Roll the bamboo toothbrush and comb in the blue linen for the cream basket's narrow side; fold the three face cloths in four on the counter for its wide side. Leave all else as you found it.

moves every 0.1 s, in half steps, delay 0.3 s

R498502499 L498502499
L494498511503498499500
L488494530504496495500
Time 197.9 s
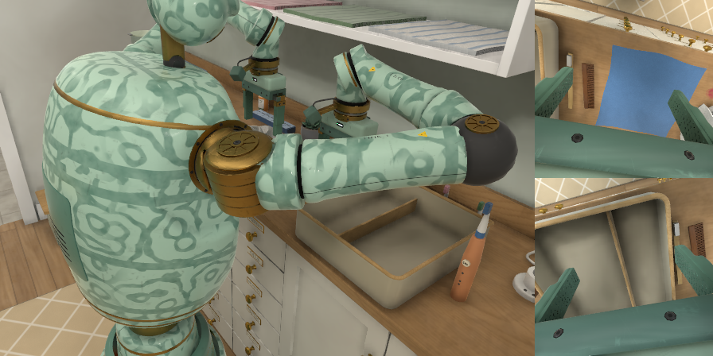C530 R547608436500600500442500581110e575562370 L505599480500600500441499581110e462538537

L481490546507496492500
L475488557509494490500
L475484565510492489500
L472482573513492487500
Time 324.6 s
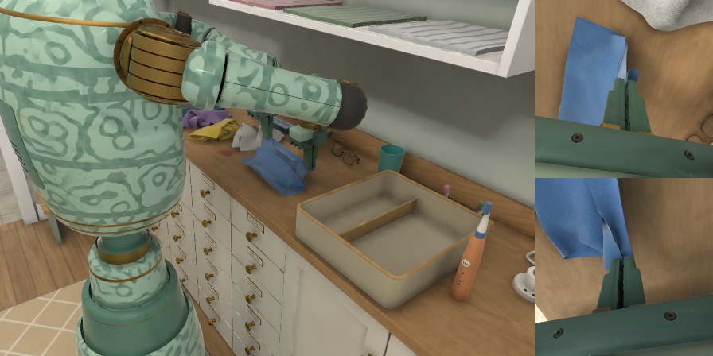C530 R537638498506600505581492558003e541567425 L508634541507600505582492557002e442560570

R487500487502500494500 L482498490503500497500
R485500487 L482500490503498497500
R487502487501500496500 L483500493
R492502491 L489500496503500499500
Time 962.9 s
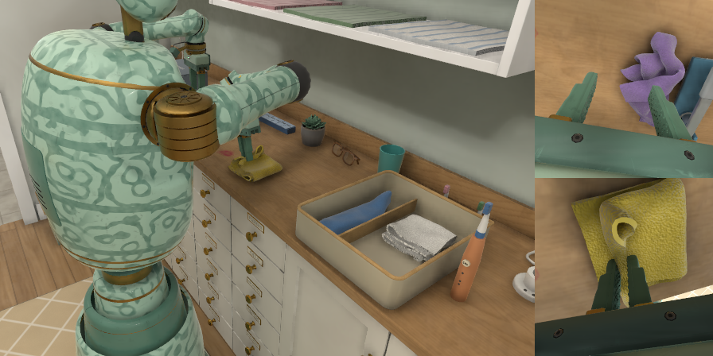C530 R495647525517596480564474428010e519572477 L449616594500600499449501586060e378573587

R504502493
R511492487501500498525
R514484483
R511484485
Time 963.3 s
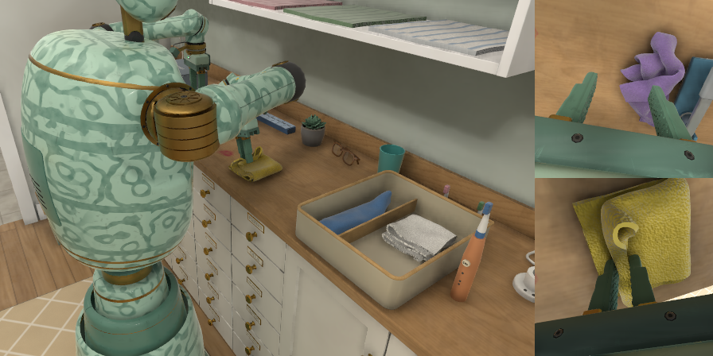C530 R495648525519596478563471428023e518572478 L449616595500600499449501586060e378573587

R504484493
R500482500
R497480503
R494478506500500500503
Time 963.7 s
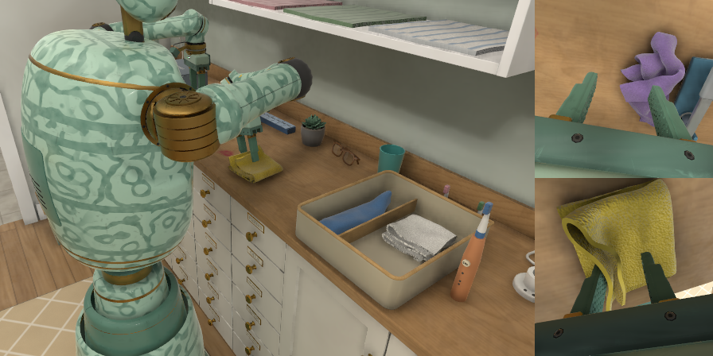C530 R498644523520596479563471428040e521569475 L449616594500600499449501586060e378573587

R490478511
R487478513499500502500
R497478503504502506500
R512480489510502509500
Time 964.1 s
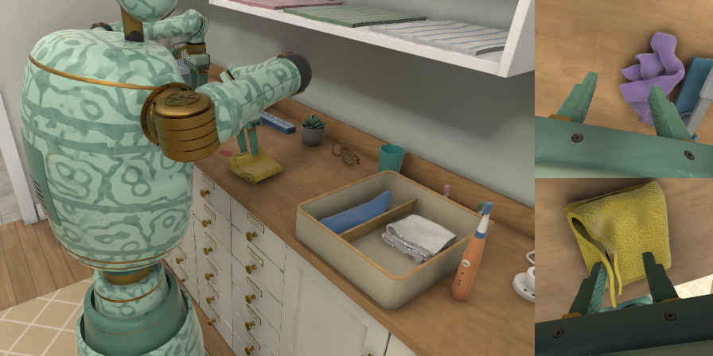C530 R497640524520596479563471428043e520567475 L449616594500600499449501586060e378573587

R521480480515500513500
R523480476518500514500
R523484474522502518500
R523490474524502523500
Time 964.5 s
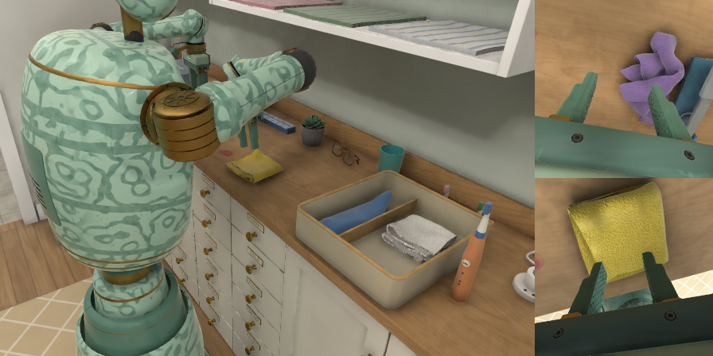C530 R497635524514598483564478426043e523564473 L449616595500600499449501586060e378573587

R521500475526502523500
R518508476525502521500
R512516481521500519500
R509522486520498517500
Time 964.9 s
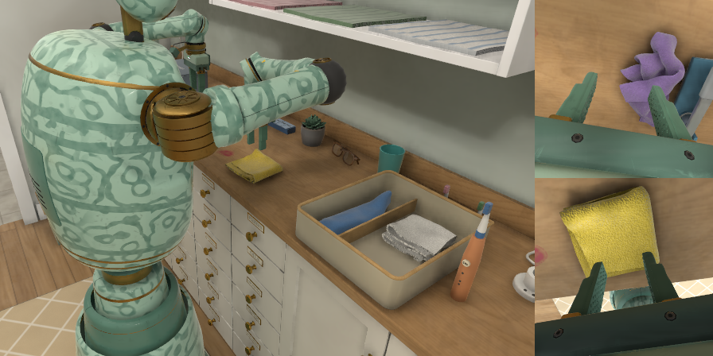C530 R503632518498600503565504424043e540568454 L449616594500600499449501586060e378573587

R507524490517500514500
R504522493513500513500
R501514496
hold
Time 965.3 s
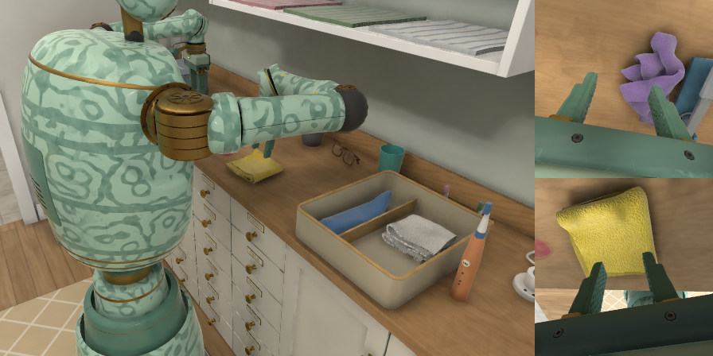C530 R505635514485597518563523426043e546577440 L449616594500600499449501586060e378573587

hold
R501516498
R504530495
R504542493502498501500
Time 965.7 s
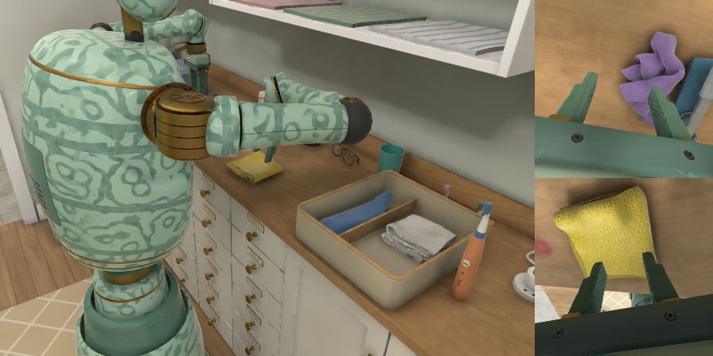C530 R505637514482596521562527427043e547579438 L449616595500600499449501586060e378573587

R504548495
R504542495
R502534494
R501520498
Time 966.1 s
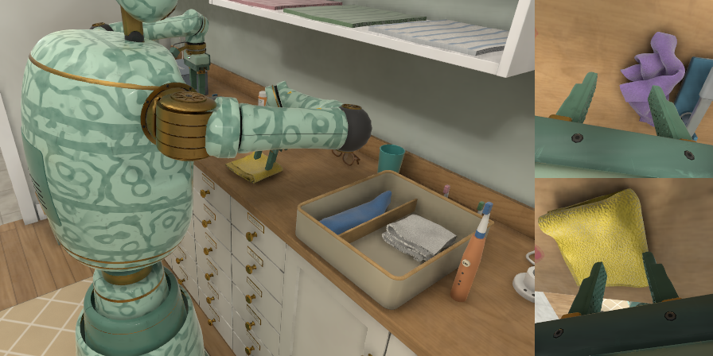C530 R506644513482596521563528427043e547582437 L449616594500600499449501586060e378573587

hold
hold
hold
hold
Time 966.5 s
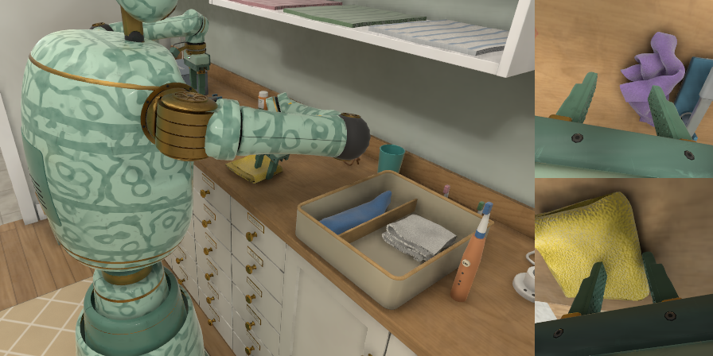C530 R507650513482596521563528428043e547587436 L449616594500600499449501586060e378573587

R501504498
R501508498
R498510499
R498510499
R500510500500498500497
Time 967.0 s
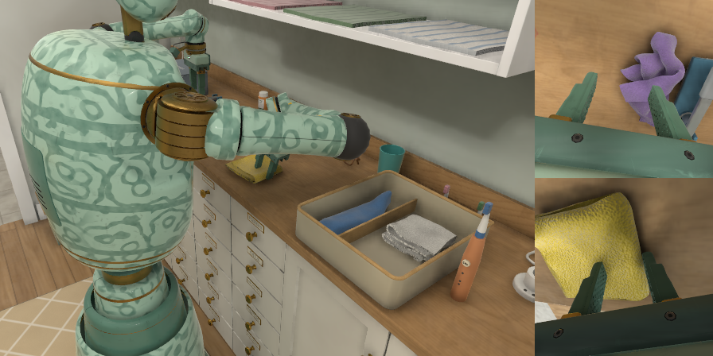C530 R507650512482596521563528428043e547587436 L449616594500600499449501586060e378573587

R500510500
R500508500
R500508500
R500510500
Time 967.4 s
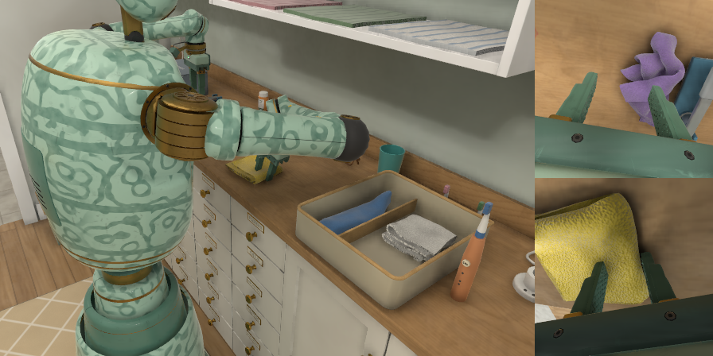C530 R507652512481596521563528428040e547588436 L449616594500600499449501586060e378573587

R500502500
R500502500500500500503
hold
hold
hold
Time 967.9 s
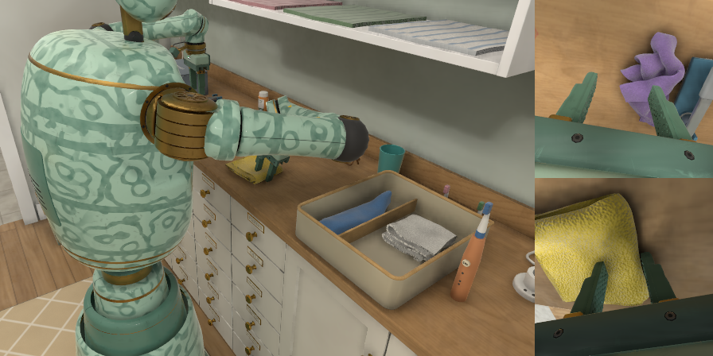C530 R507652512481596521564528428040e547588436 L449616594500600499449501586060e378573587

hold
R498502499500500500490
R498504499499500497490
R497504503
R494504504498500499497
R494502504500500500490
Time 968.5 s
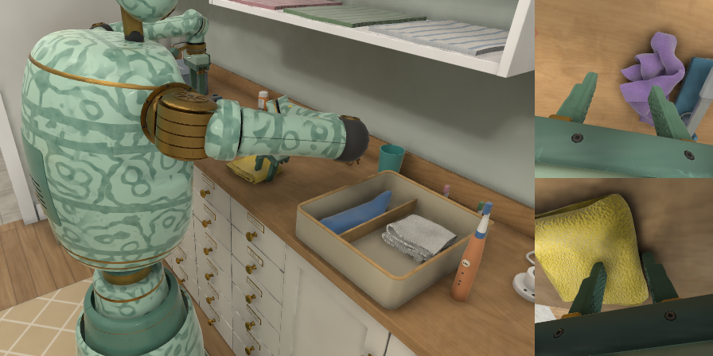C530 R507652513481596521563528428033e547588436 L449616594500600499449501586060e378573587

R497502503
R497504503500500500496
R494504504
R494504504498500499492
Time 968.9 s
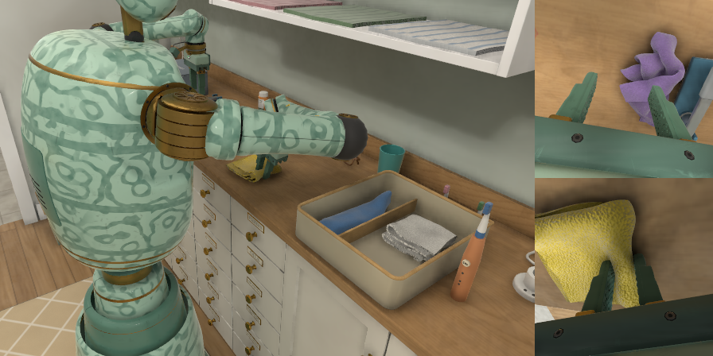C530 R506652513482596521564527428024e546588438 L449616595500600499449501586060e378573587

R494504504
R495504503500502500491
R497504503500502500492
R497504503
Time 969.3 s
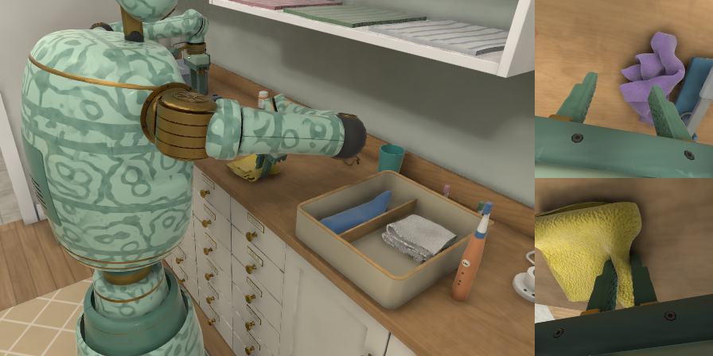C530 R505651514482596520564527428017e546587439 L449616594500600499449501586060e378573587

R494504504
R494504504500500500493
R497504503
R497504503
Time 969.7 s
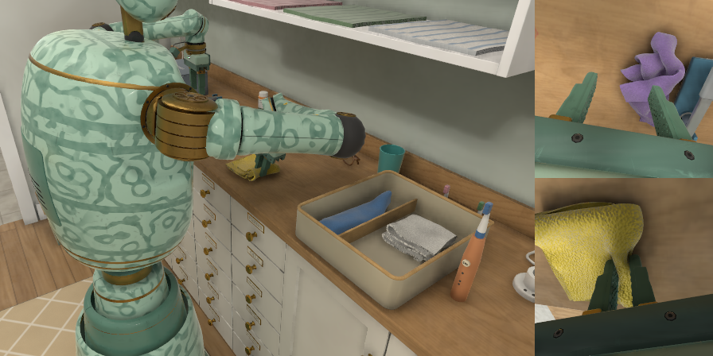C530 R504651515482596520563527428015e545588440 L449616594500600499449501586060e378573587

hold
hold
hold
R500506500
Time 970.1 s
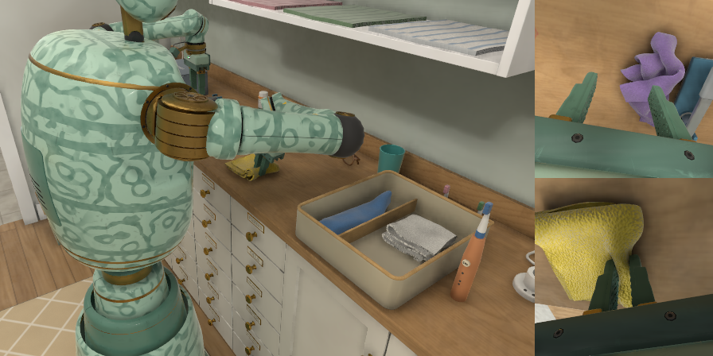C530 R503651516482596521563527428014e545588441 L449616594500600499449501586060e378573587

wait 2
R499492497
R501478496499500497500
R501470496
R501468496498498499500
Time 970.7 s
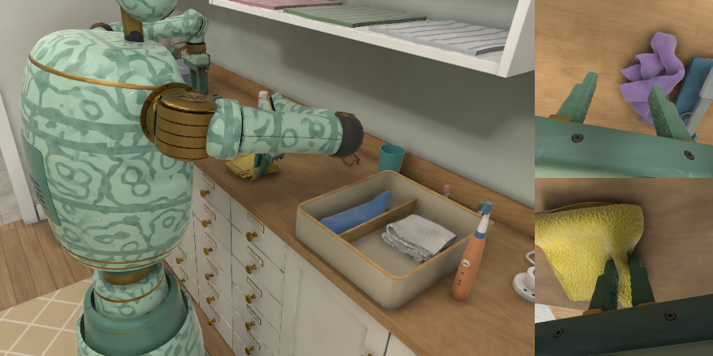C530 R503650516482596521563527428014e545587441 L449616594500600499449501586060e378573587

R499468496
R501468496498500499500
R502464492497498497500
R503458490497494497500
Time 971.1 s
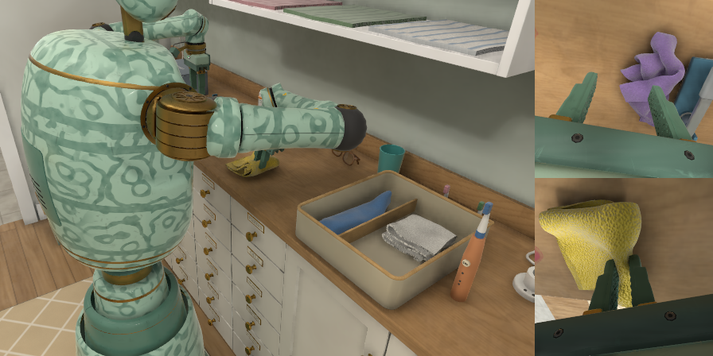C530 R504644515483597520564526428014e546584441 L449616594500600499449501586060e378573587

R506456489497492497500
R506458487497492497500
R507458483495492496500
R507456479495490496500
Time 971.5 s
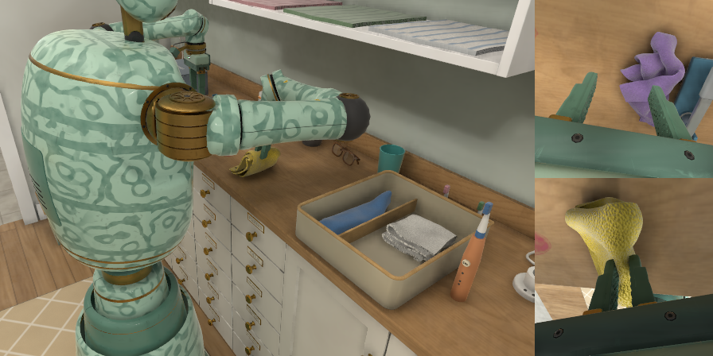C530 R505634514484597517567524430014e547576440 L449616594500600499449501586060e378573587

R509456478495488496500
R512458475495488496500
R515458467496484494500
R520456458496476494500
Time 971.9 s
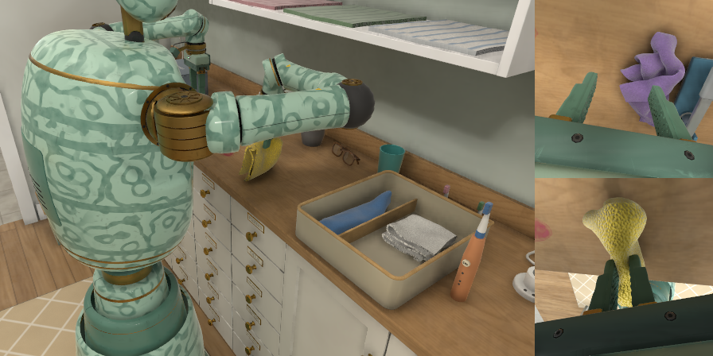C530 R507624510486598513573520434014e547569438 L449616594500600499449501586060e378573587

R525456449496474494500
R527460443496472494500
R528470440496470494500
R528480440495468496500
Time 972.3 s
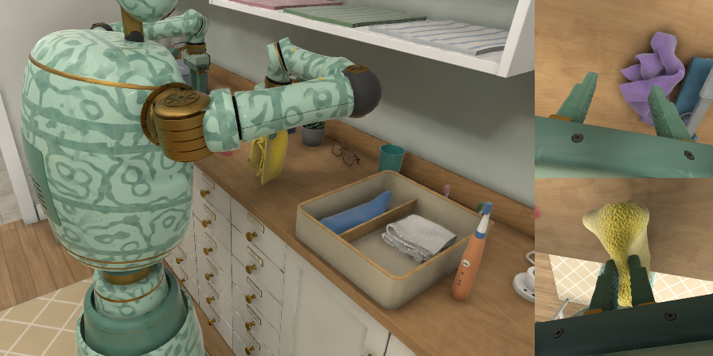C530 R511614501488599509583515446013e548561430 L449616595500600499449501586060e378573587

R525486441497466497494
R525490441499466497494
R526494439498464499495
R527496437498464499495
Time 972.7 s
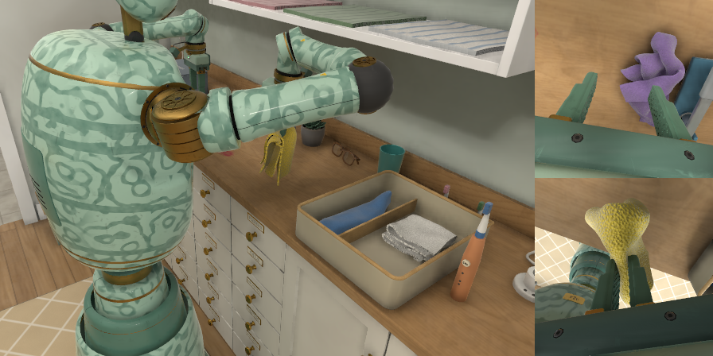C530 R517609488489599504594512468010e549555418 L449616594500600499449501586060e378573587

R525498435499464497495
R525500428499464497500
R526500420499466497500
R524502413498470499500
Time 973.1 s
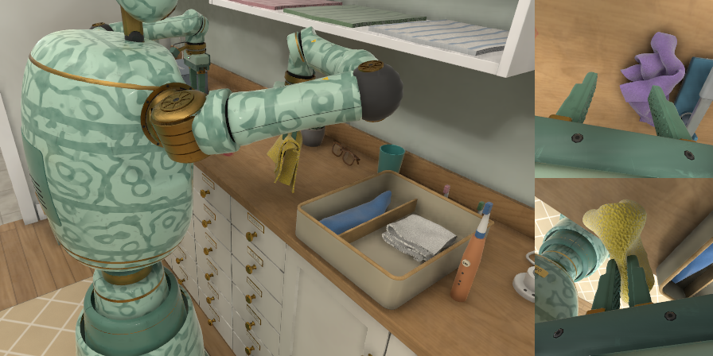C530 R523607475490599501599510494010e548554404 L449616594500600499449501586060e378573587

R521504408498472499500
R521504404499472497500
R519504403499472497500
R518506405496472499500
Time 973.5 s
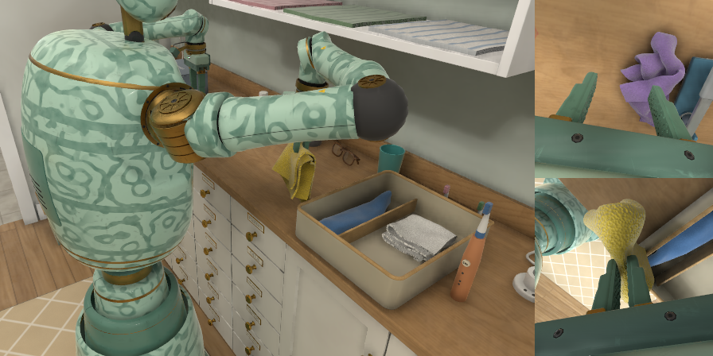C530 R528607456490600499598510517010e544556385 L449616594500600499449501586060e378573587

R519506409496474499500
R519506414498476499500
R520508418498478499500
R519510422497482501500
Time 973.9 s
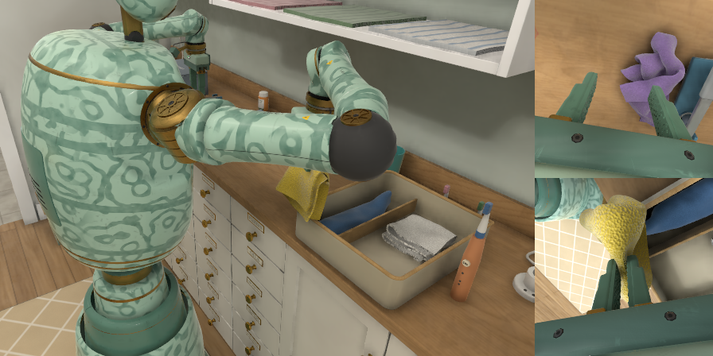C530 R532608438492600497593509535009e537561370 L449616594500600499449501586060e378573587

R519512428495486503500
R520516431495488503500
R518520437495490503500
R517522442497492503500
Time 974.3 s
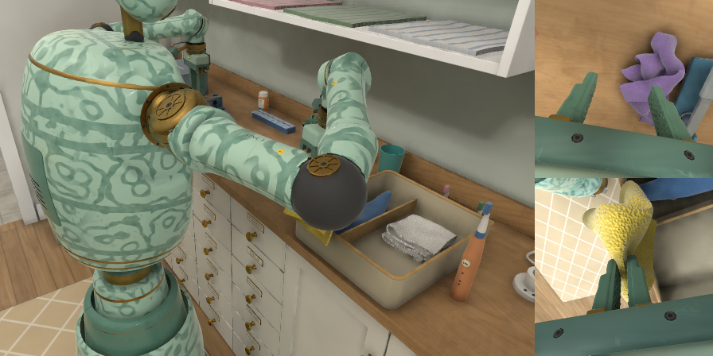C530 R536609421491600496587509549009e525570356 L449616594500600499449501586060e378573587

R517524453497492503500
R519526462496492501500
R517528472495494503500
R519530481494498506500
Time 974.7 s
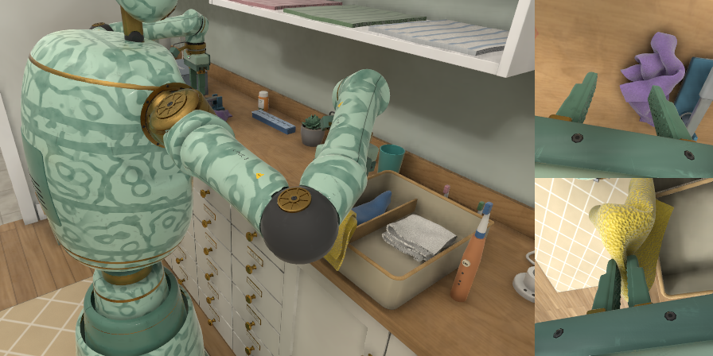C530 R540613407489599494582513555009e515578348 L449616594500600499449501586060e378573587

R522534490493500508500
R522536497494500506500
R513526498
hold
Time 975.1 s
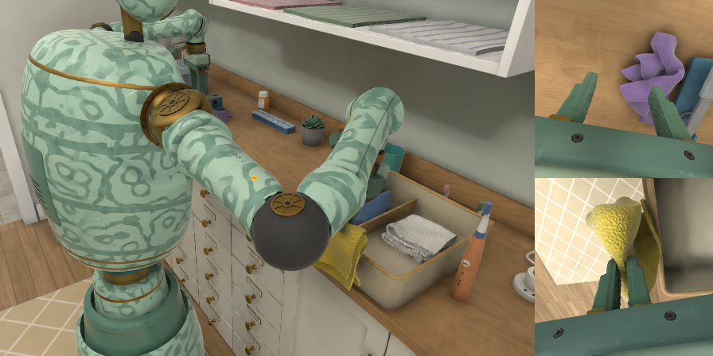C530 R545619402485598489580518557009e515578348 L449616594500600499449501586060e378573587

hold
hold
hold
R500502500499498502500
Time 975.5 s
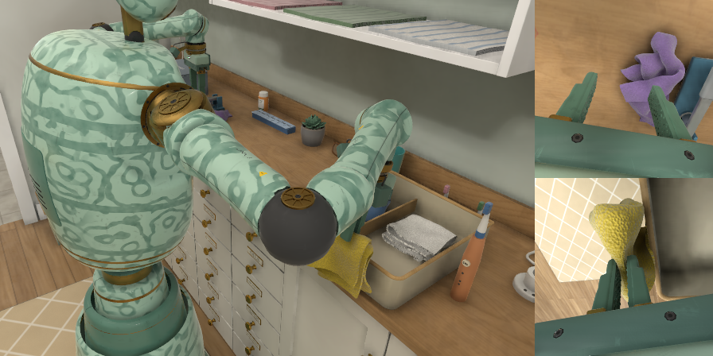C530 R546622402484598488580520556009e516578348 L449616594500600499449501586060e378573587

hold
hold
hold
hold
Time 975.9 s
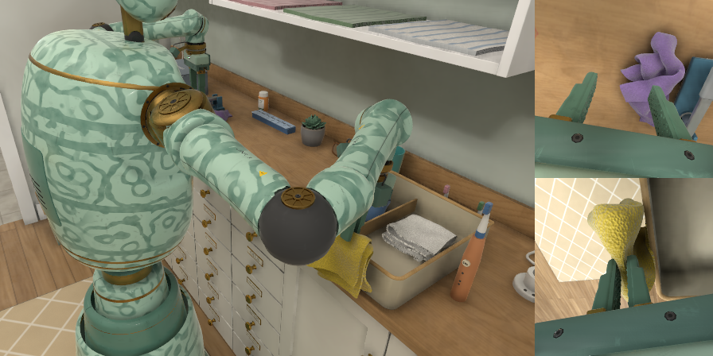C530 R546622402484598488580520557009e516578348 L449616594500600499449501586060e378573587

hold
hold
hold
hold
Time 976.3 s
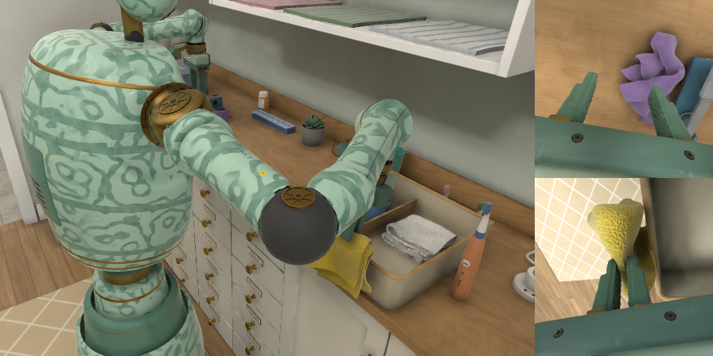C530 R546622402484598488580521557009e516578348 L449616594500600499449501586060e378573587

hold
hold
hold
hold
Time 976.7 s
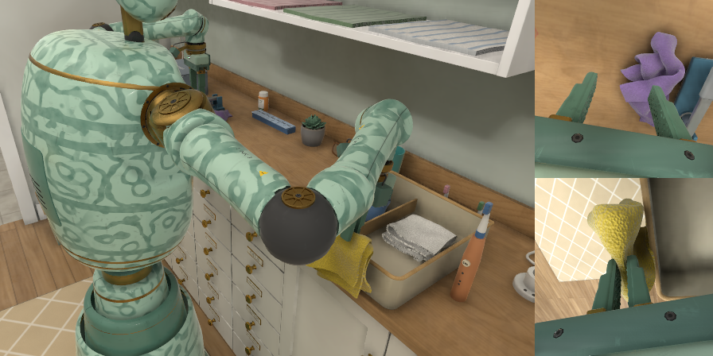C530 R546622402484598488580521557009e516578348 L449616594500600499449501586060e378573587

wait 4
R503502503
R506502506499500502500
R508504507
R508504507
R508502507499500502500
R508502507
R508502507497500501500
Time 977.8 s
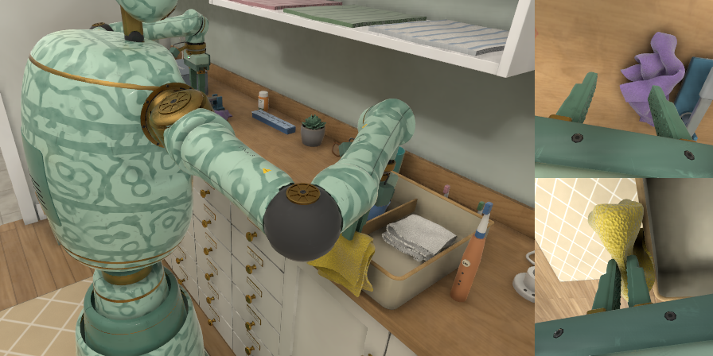C530 R548622403483598487579521557009e518577350 L449616594500600499449501586060e378573587

R508502507
R508502507
R508502507
R508504507499500502500
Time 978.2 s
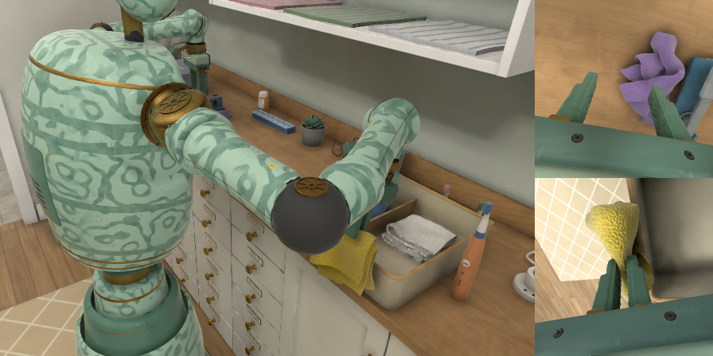C530 R550622404482597486579523556009e521575351 L449616594500600499449501586060e378573587

R508504507
R508502507
R509502505499500502500
R507504504
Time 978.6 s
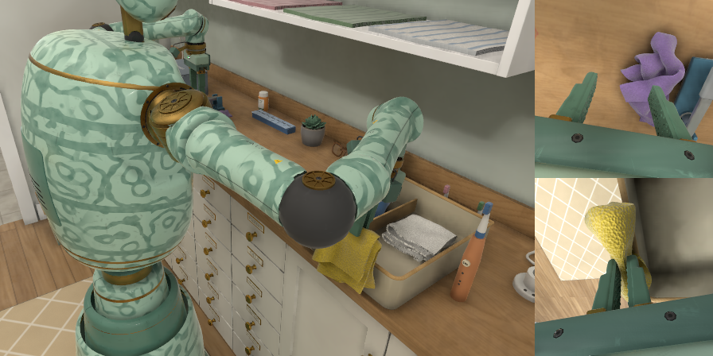C530 R552623406481597486579523556009e523574353 L449616594500600499449501586060e378573587

R506506506
R508506507
R508506507
R508506507
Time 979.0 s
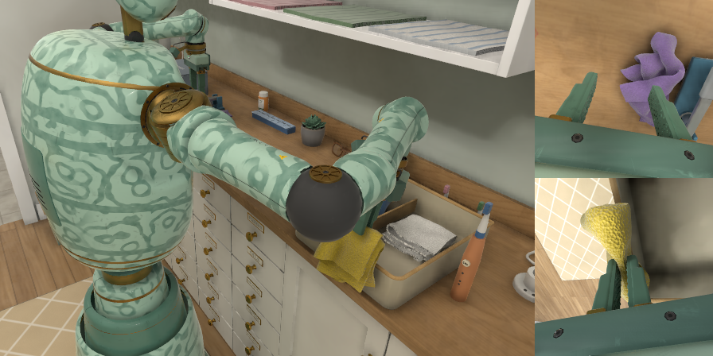C530 R554623407480597486579524556009e525573355 L449616594500600499449501586060e378573587

R508506507497500501500
R508506507
R508506507
R507506504
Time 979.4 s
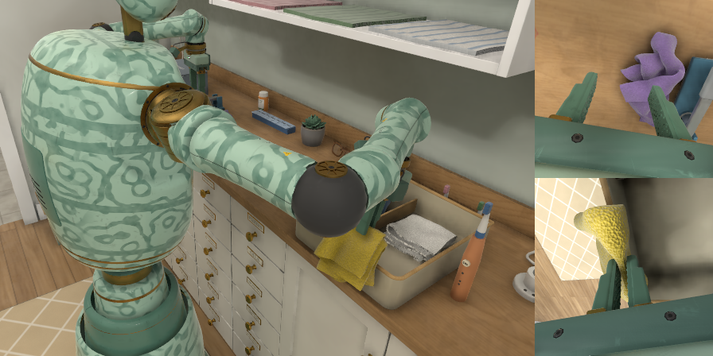C530 R556624408480597486579524556009e527572357 L449616594500600499449501586060e378573587

R507506504
R508508507
R508508507
R507506504
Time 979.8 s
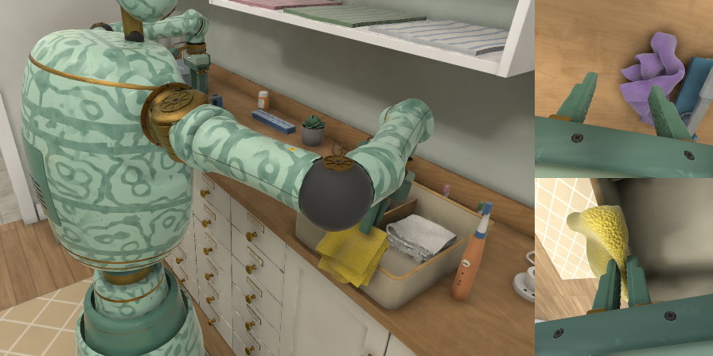C530 R557625410480597485579525556009e528572358 L449616594500600499449501586060e378573587

R507506504
R508508507
R508508507
R506508506
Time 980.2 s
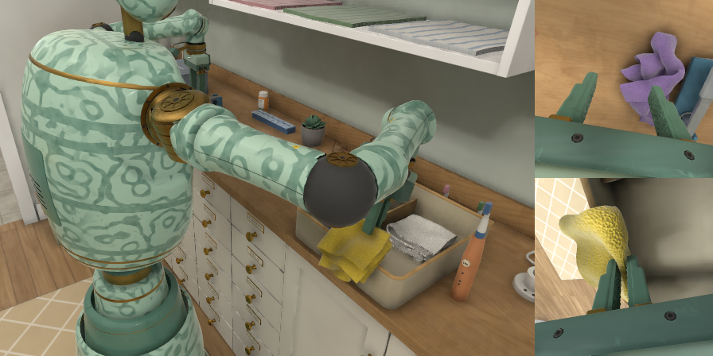C530 R559626411480597485579525556009e530571360 L449616594500600499449501586060e378573587

R507508504
R507508504
R506508506
R506510506e508490507
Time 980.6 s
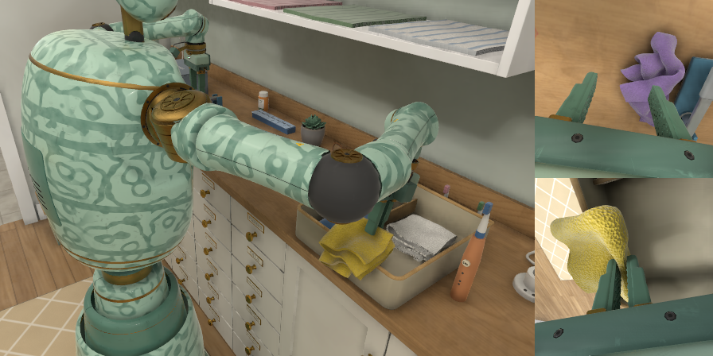C530 R561627412480597485579525556009e531571361 L449616594500600499449501586060e378573587

R507510504
R507508504
R507508504
R507508504
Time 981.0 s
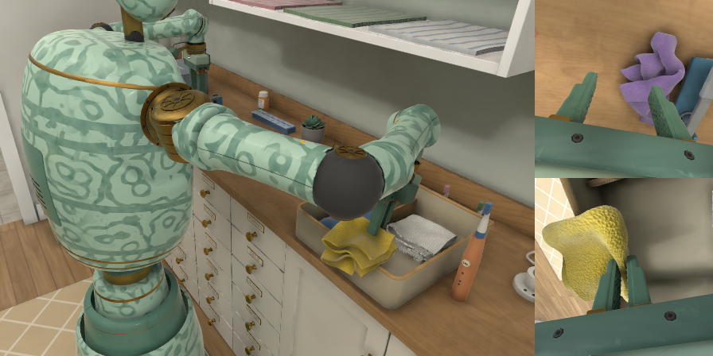C530 R562629413480597485579525556009e532570363 L449616594500600499449501586060e378573587

R507510504
R506510506
R504510506
R505510504
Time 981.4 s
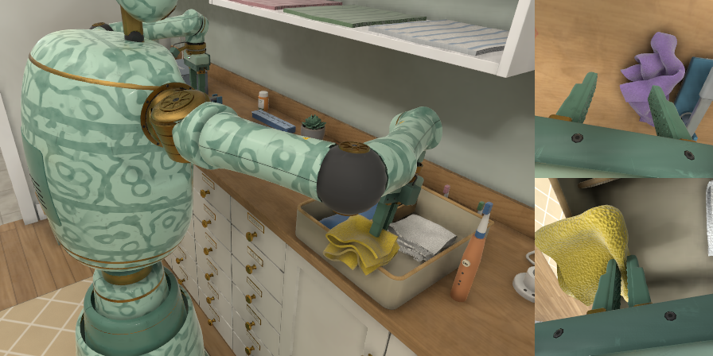C530 R564630414480597485579525556009e534570364 L449616594500600499449501586060e378573587

R505510504
R505508504
hold
hold
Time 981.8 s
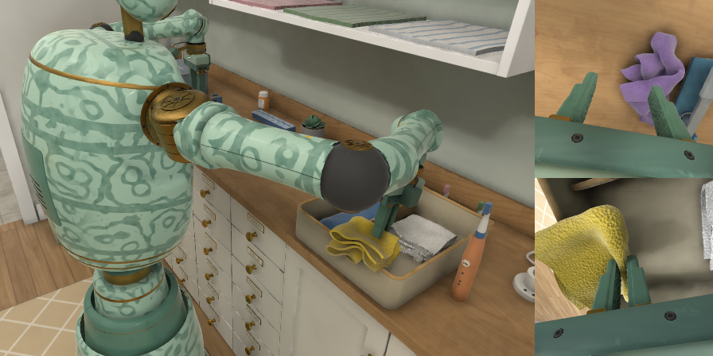C530 R565632415480597485579525556009e535570366 L449616594500600499449501586060e378573587

R498500499
R497492497499498502500
R493482496
R489478494
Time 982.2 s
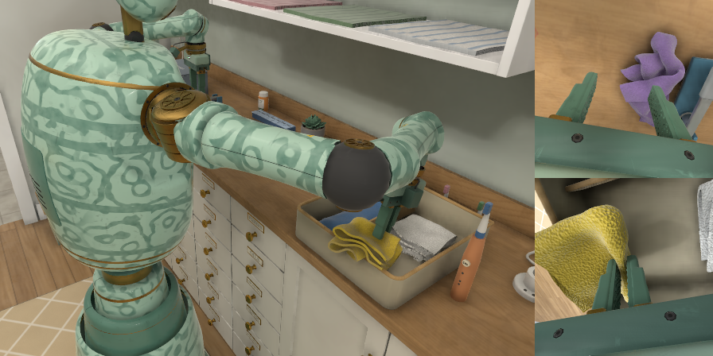C530 R566632416480597485579525556009e535570366 L449616594500600499449501586060e378573587

R488476492
R487476489
R483474488
R476476484
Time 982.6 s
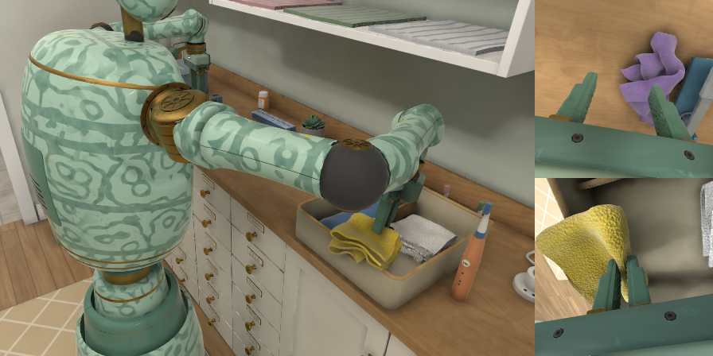C530 R565628415480597485579525556009e534569365 L449616594500600499449501586060e378573587

R473476481500500500500
R466480476
R461484473501500498500
R462492469501500498500
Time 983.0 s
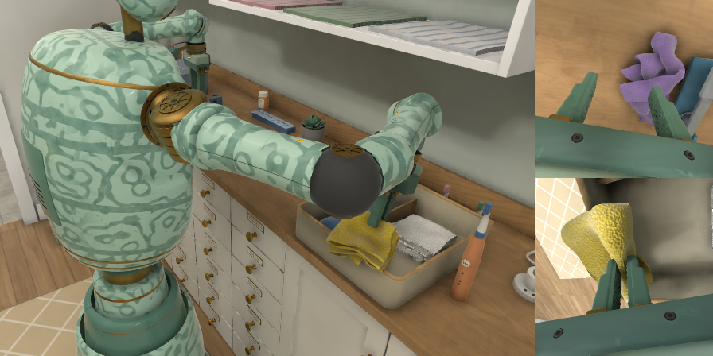C530 R560621411480597485579525557009e530570360 L449616594500600499449501586060e378573587

R464500467503500499500
R469504465503500499500
R474504462501500498500
R480504464
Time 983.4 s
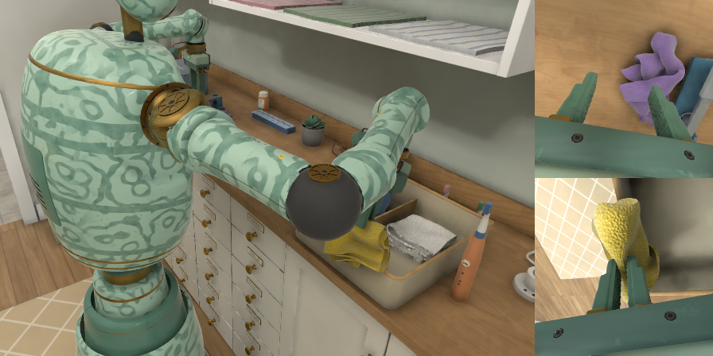C530 R552619405482597487579522557009e522574352 L449616594500600499449501586060e378573587

R487504468500500500500
R493506470
R497506472
R500506473e483494488
